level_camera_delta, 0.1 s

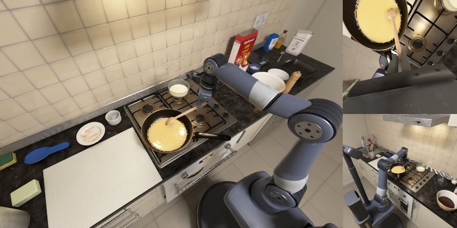R 129 547 503, -14 99 2, 19 1 98, 12. Base. Camera 792, -1 78 63, 100 1 0

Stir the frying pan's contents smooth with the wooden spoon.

R530500489500500500488 B500500500
